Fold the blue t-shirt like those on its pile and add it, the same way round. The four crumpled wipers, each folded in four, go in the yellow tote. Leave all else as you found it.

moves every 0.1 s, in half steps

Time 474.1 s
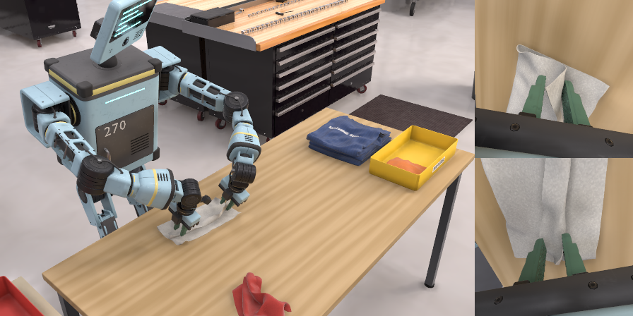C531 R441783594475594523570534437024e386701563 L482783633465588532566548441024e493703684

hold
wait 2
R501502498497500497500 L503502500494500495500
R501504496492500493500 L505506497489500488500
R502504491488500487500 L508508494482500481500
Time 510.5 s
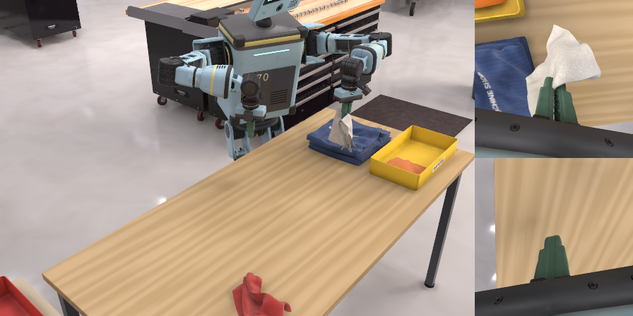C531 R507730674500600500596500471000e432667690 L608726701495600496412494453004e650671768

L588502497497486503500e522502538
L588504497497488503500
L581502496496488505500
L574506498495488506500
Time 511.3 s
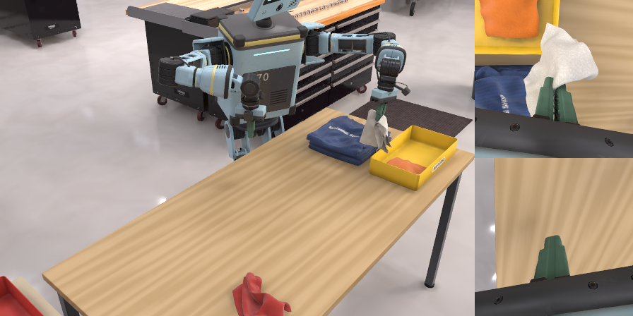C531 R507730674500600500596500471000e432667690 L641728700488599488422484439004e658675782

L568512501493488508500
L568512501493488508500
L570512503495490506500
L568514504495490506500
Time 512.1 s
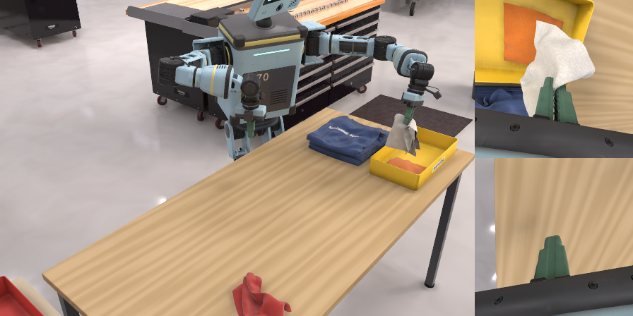C531 R507730674500600500596500471000e432667690 L669733701479595478435470430004e660680786

L519504503
L507502501
hold
hold
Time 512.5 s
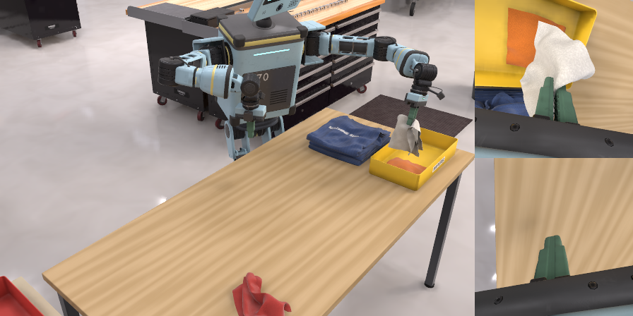C531 R507730674500600500596500471000e432667690 L672734701480595477437470429004e660681787

hold
hold
L500498500499500502500
hold
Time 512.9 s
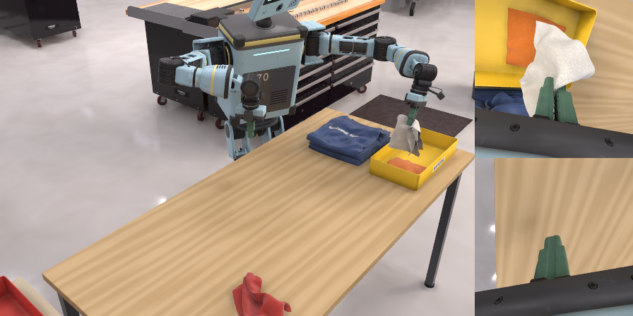C531 R507730674500600500596500471000e432667690 L672734701479595477437469429004e660681787

L500500500
hold
hold
hold
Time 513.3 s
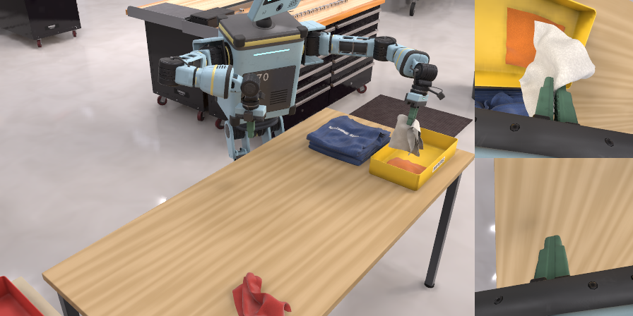C531 R507730674500600500596500471000e432667690 L672734701479595477437469429004e660681787

hold
hold
L500512500
L503524500499500502500
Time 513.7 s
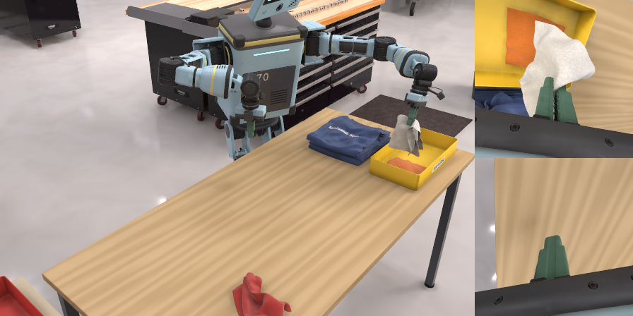C531 R507730674500600500596500471000e432667690 L672735701479595477437469429004e660681787

L509538502496500505500e502512504
L513548503493500505500e502516507
L515552508493500505500
L515550510493500505500
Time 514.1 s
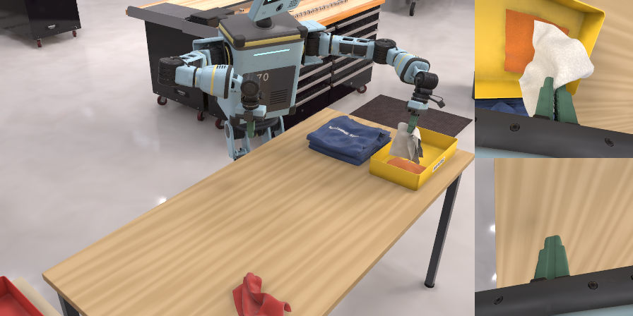C531 R507730674500600500596500471000e432667690 L674744702476593473438464430004e660685788

L515550513495500506500
L518546516495500506500
L520542517495500503500
L521538521
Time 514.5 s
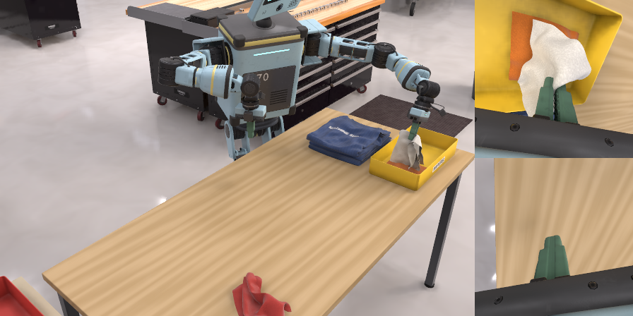C531 R507730674500600500596500471000e432667690 L678754705473591470439460432004e661690790

L520532523499500502500
L522528527
L523526528
L524524527
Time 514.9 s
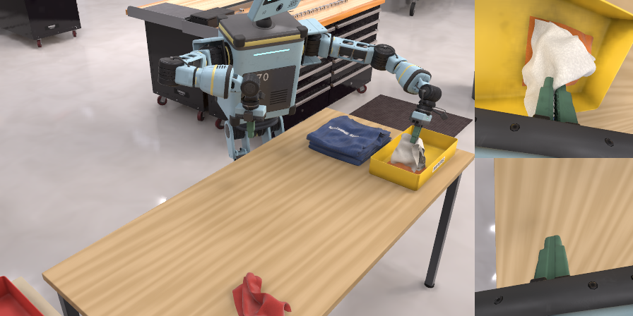C531 R507730674500600500596500471000e432667690 L683760711472591469439459432004e661693792

L526524528
L525524530
L525524530
L524522527
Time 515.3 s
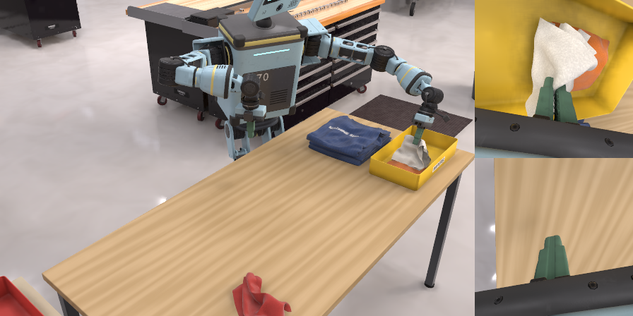C531 R507730674500600500596500471000e432667690 L688765717472591469439459432004e661695794

L524522527504500495500
L524522527507500492500
L523522528508500494500
L523522528508500494500
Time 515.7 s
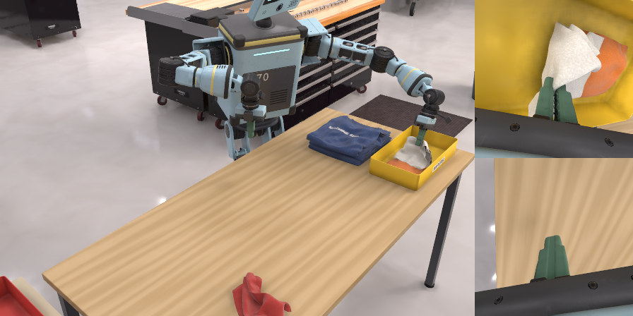C531 R507730674500600500596500471000e432667690 L693770723476593473438464431004e661697795

L524522527509500492500
L524522527511500491500
L524522527511500491500
L523522525511500491500
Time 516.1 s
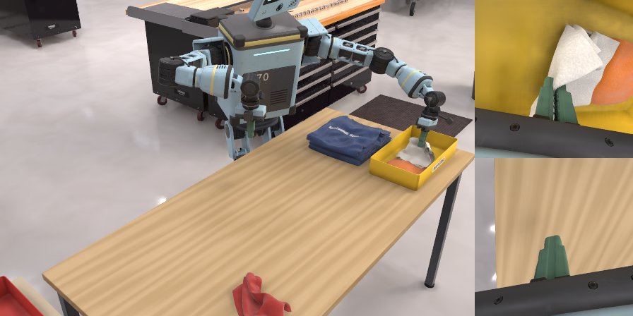C531 R507730674500600500596500471000e432667690 L699775728481596480436473428004e661698794

L521520524511500491500
L520518523509500489500
L520518523509500489500
L518518522512500489500
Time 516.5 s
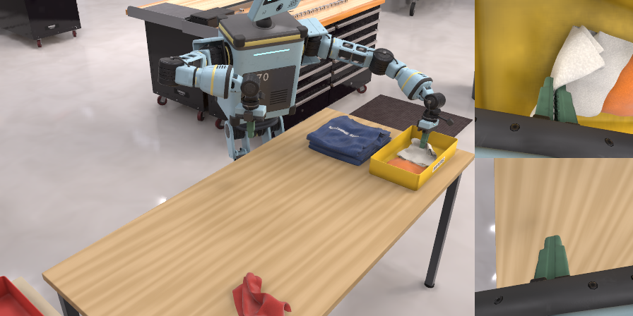C531 R507730674500600500596500471000e432667690 L703779734488598487434482427004e660699793

L515516516511500491500
L511512509508500494500
L506508505504500495500
L500502503503500497500
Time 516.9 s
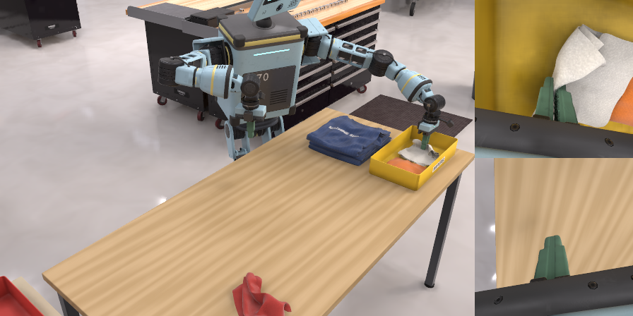C531 R507730674500600500596500471000e432667690 L706782736494600493433490426004e660700791

hold
L500498500500500500500
hold
L500500500500500500516
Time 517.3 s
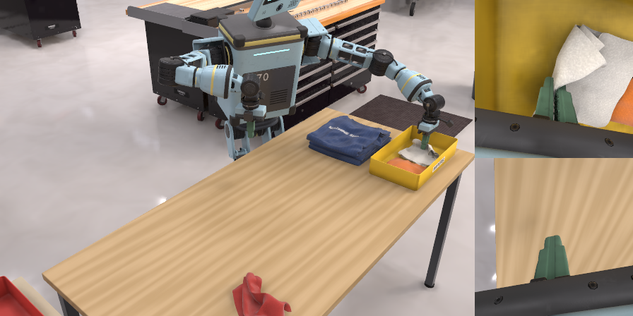C531 R507730674500600500596500471000e432667690 L705782736494600493434491426004e660699792

hold
hold
hold
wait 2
L506504502501500498500
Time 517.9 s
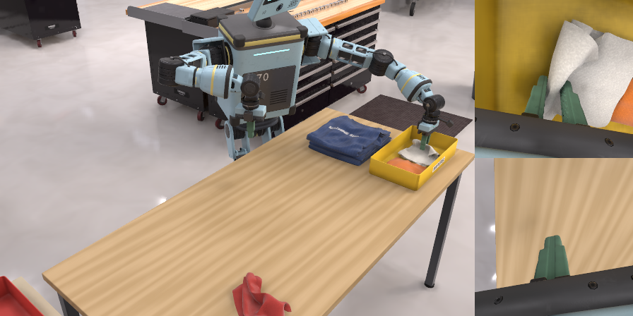C531 R507730674500600500596500471000e432667690 L705782736494600493434491426020e660699792

L510508506505500497500
L516510509508500494500
L522508511509500492500
L526506513
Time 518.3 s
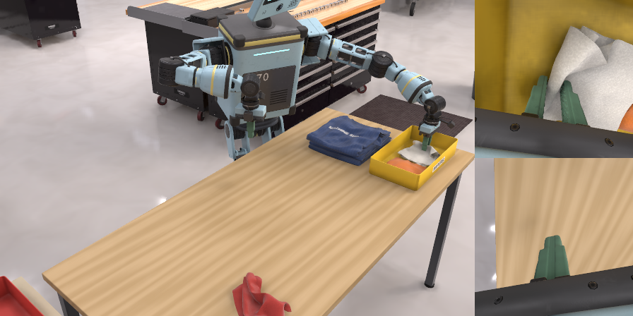C531 R507730674500600500596500471000e432667690 L709784738498600498433497426020e658701788

L528504511504500495500
L527502508
L524498506
L519484503
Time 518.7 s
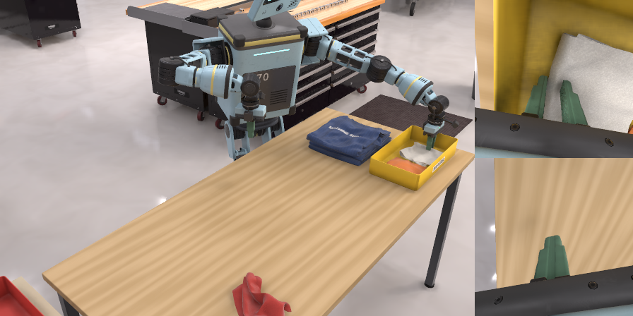C531 R507730674500600500596500471000e432667690 L715784740500600500433500426020e655704781

L513466498500500500500
L508450499
L504446501
L503444500
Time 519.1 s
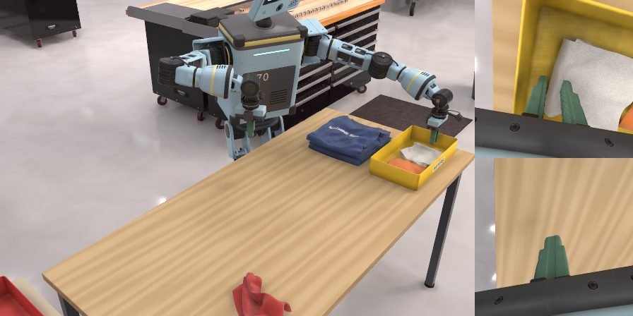C531 R507730674500600500596500471000e432667690 L717775740500600500433500426020e657698784

L501442496
L499432492500496500500
L495426485500492500500
L488424471500488500500
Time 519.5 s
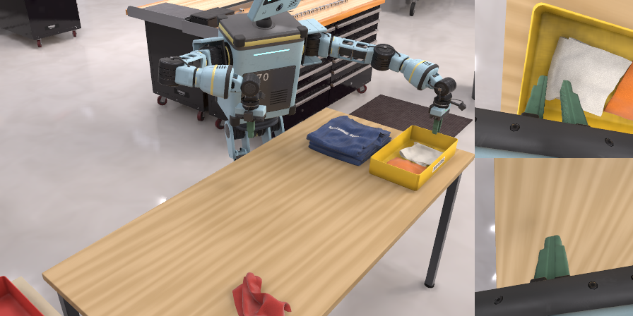C531 R507730674500600500596500471000e432667690 L716760738500600500435500424020e660690788

L479426457500488500500
L474428448500488500500
L473432446500490500500
L477446456502492501500
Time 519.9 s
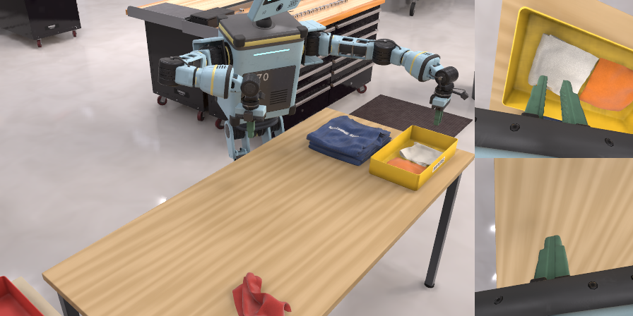C531 R507730674500600500596500471000e432667690 L711745728500600500442500418020e659683784

L482462469502494501500
L490482484
hold
hold
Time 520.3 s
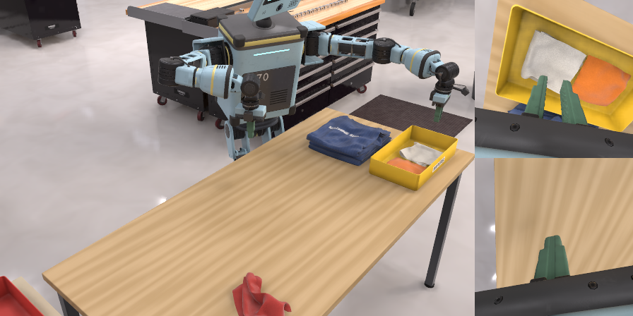C531 R507730674500600500596500471000e432667690 L709740724499600500444500417020e658681780

L500500500
R501500498500500500540 L497496500500500500530e503490505
R508500497497494500540 L483484501500494500500e509482524
R519498493493488499540 L465470506500486503500
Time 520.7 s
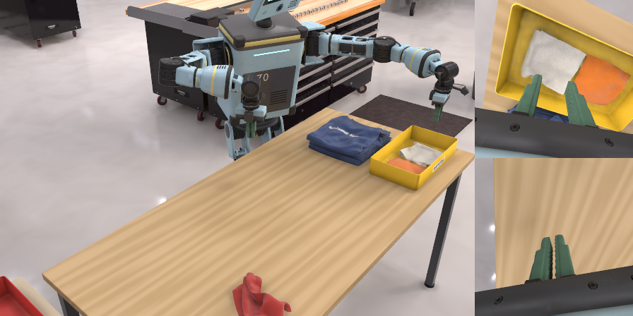C531 R508730674500600500596500473013e433667689 L707739724499600501446500416041e659680782

R529494488489480498540 L440454511500478506500
R536496486487476499540 L417450512502472507500
R539496483484474500540 L404450509503470505500
R539496483484474500540 L400454508503470505500
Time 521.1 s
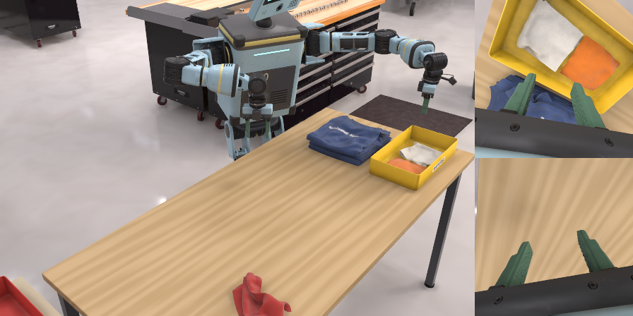C531 R515729671501599490599497489071e439666688 L691729726496600501463499407050e662675795

R536496484486476498539 L396464509502472507500
R534496485486478498500 L397470508501472508500
R529496488489482498500 L412480506500472516500
R521496492493486499500 L432488501496472523500
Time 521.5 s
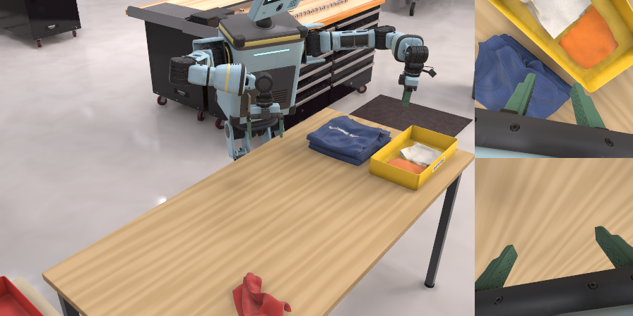C531 R522728667505598481600497506110e444666686 L670722728490599500483498402050e664673803

R517498493493488499500 L441492501493472526500e503500524
R517498493493490499500 L439492500493472526500
R517498493494490500500 L438490498492470525500
R517496493494490500500 L436490497492470525500
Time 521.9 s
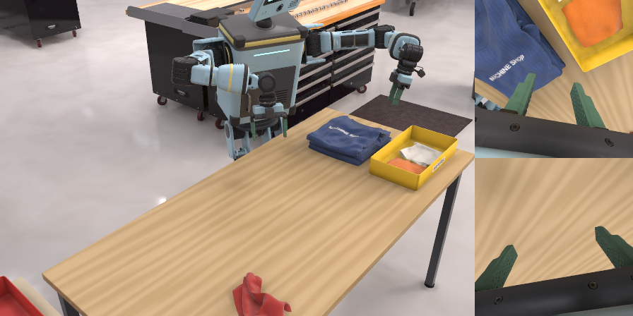C531 R526728666506597477599497514110e446665685 L657720728473596491505492400050e664674808

R515498495493490499500 L436492497493472526500
R517498493493490499500 L435492498493472526500
R517498493494490500500 L433490497493470523500
R517498493494490500500e510492501 L432490496493470523500
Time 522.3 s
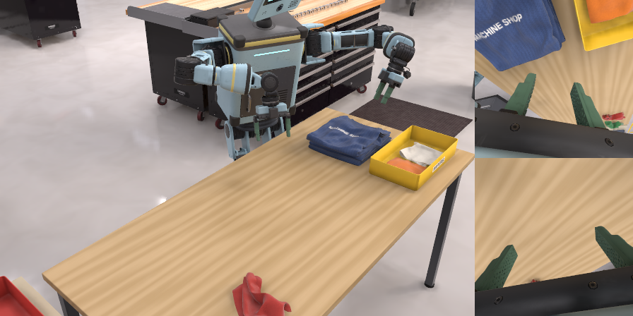C531 R529727664508596473598498522110e449665685 L643718728460589479529490405050e664676815

R517498493494490498500 L432492496492472525500
R517498493494488498500 L430492497492472525500
R515500495494488500500 L429496496492472525500
R517496493493490499500 L427492495492472525500
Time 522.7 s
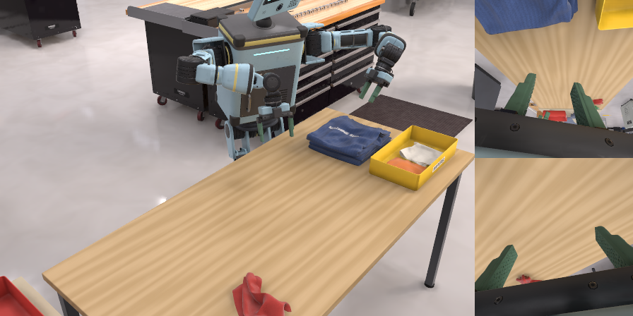C531 R533727663511595469595499530110e451664685 L628717727451580465550492414050e664678822

R517496493493490499500 L426492496492472525500
R515498495494490500500 L430494497493472523500
R514498496494492500500 L442496497494478519500
R511500496496494499500 L457496497495484514500
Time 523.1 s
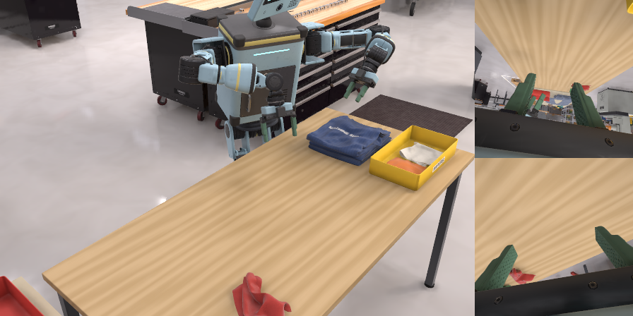C531 R536726662513593466593500536110e453664685 L613715726447569451567498426050e664679826

L477498499498492509500
hold
hold
hold
hold
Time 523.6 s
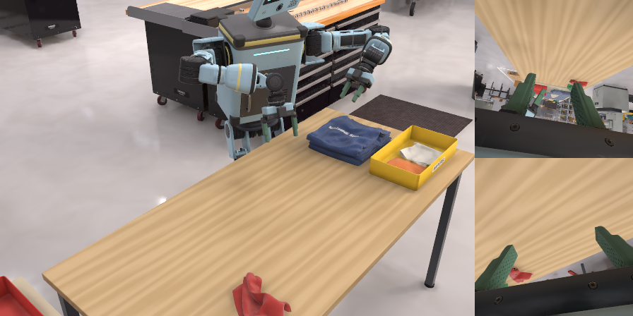C531 R537726661514593465593500538110e453664685 L611715726447567448569500428050e664680827

B500498501
B501496502
L498500499 B502494502
B502492503
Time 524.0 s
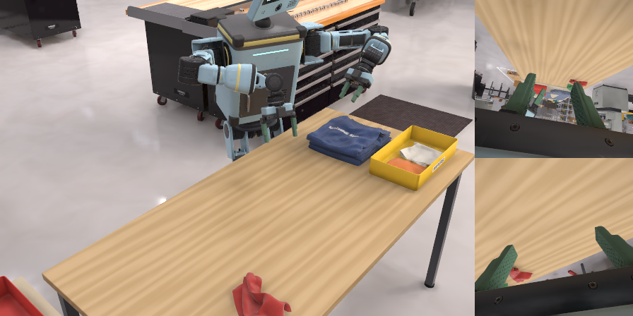C531 R536726660514593465592500538110e452664683 L609715725447567448570500428050e662680826

B503490504
B503488504
B504486505
R498500499 B504484506
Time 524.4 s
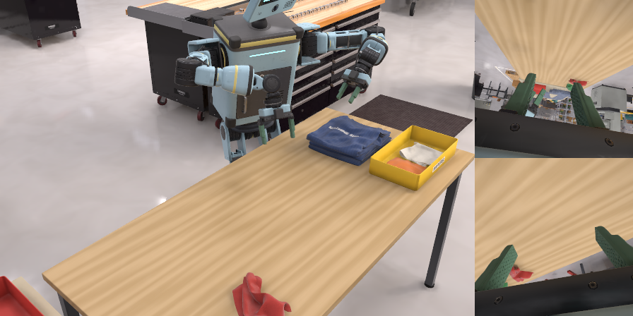C531 R534726657515593465592500540110e449664679 L606715723448567447571500429050e658680825

B505482507
B505480507
B505479508
B506477509
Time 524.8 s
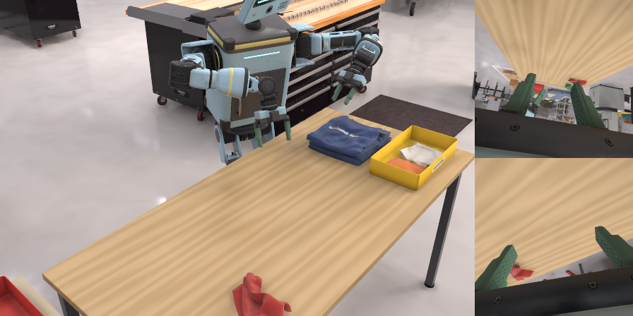C531 R529726652516593466591500542110e445664673 L600715720449567446572500431050e650680823

B507475509
B507474510
B507472511
B508470511
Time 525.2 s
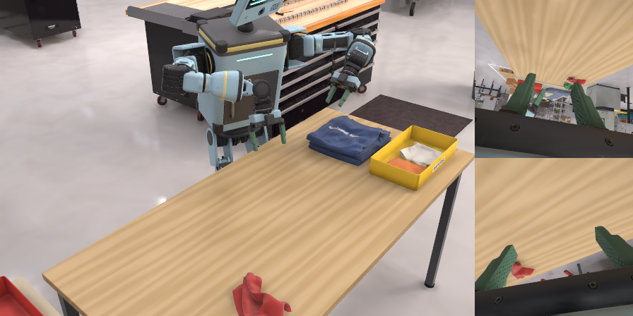C531 R524726645517593466590500544110e439664663 L593715715451567445574500433050e640680820

B508469511
B509469512
B509467513
B509465513
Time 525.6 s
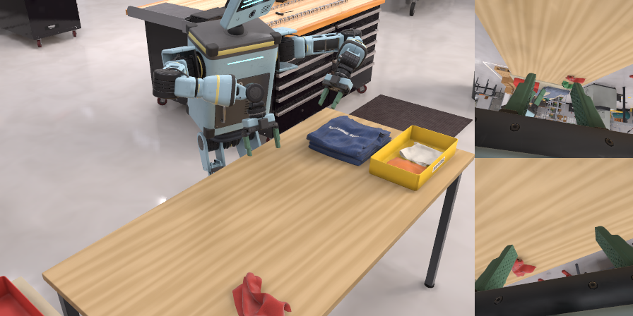C531 R518726636518593467588500548110e433664652 L585715709453567443577500436050e628680815

B509464513
B510464514
B510463514
B511462514
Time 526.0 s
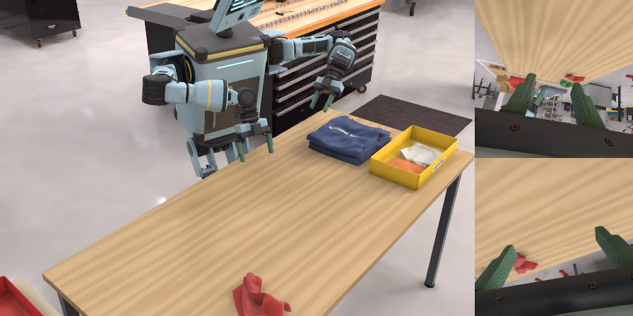C531 R512726626519593468586500551110e426664638 L575715701455567441579500439050e614680810

B511461515
B511460515
B510460515
B510460515
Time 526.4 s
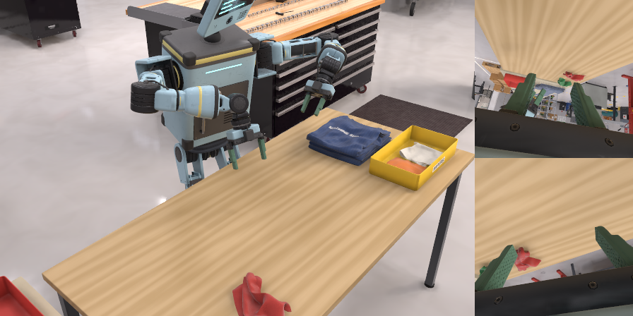C531 R505726615521593469583500555110e419664623 L565715693458567439582500443050e599680803

B511460516
B512459516
B511459515
B511459515
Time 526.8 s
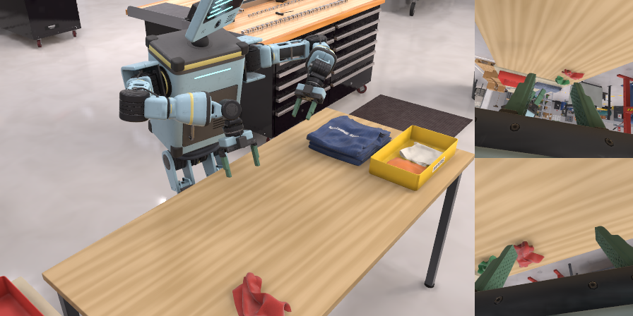C531 R499726603522593470581500559110e413664607 L555715683461567437585500447050e584680795

B511459515
B511459516
B511459516
B511460515
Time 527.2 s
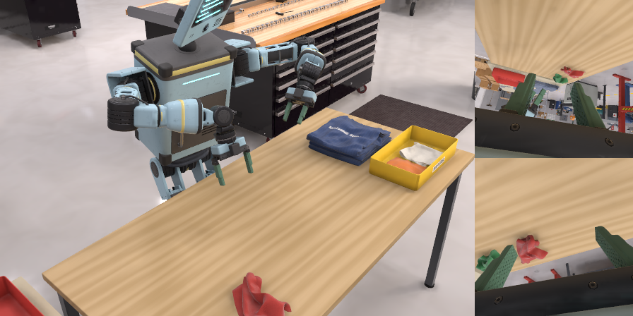C531 R494726591524593471578500563110e407664591 L546715674464567435587500451050e570680787

B511461514
B510461514
B510462515
B510463515
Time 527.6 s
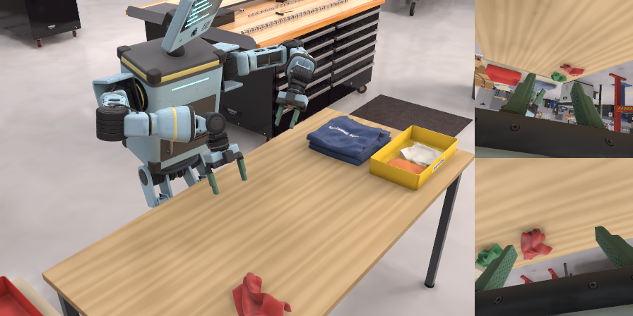C531 R489726580525593472575500566110e402664576 L537715665467567434589500455050e556680778

B510464514
B510464513
B509465513
B509467512
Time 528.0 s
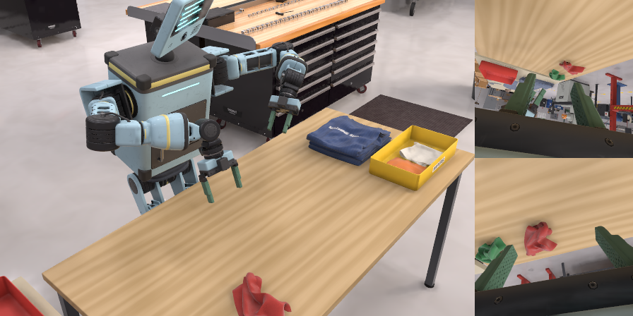C531 R485726569526593473572500569110e399664561 L530715655469567432591500458050e544680770

B508468512
B508470512
B508471511
B508472510
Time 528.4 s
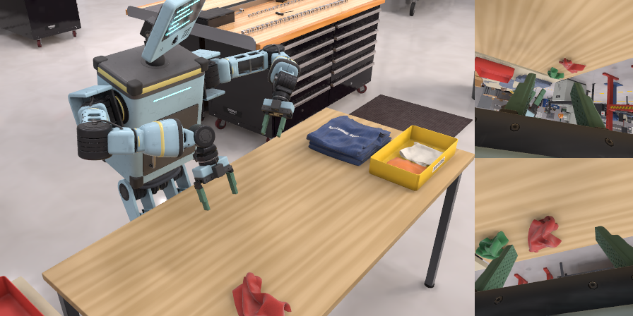C531 R482726559527593474570500571110e396664549 L524715648471567431592500461050e534680762

B507473510
B506475509
B506477509
B506479508
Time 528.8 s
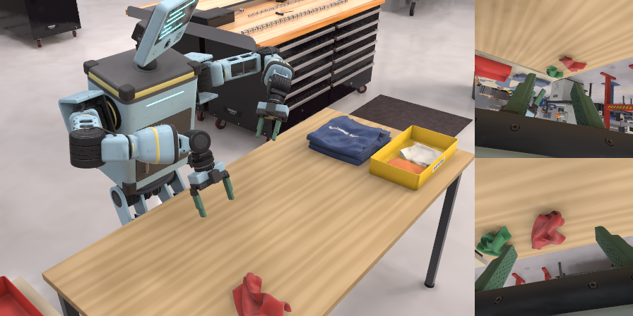C531 R480726552528593474568500573110e394664538 L520715641473567431593500464050e526680756

B505481507
B504483506
B504485506
B504486506
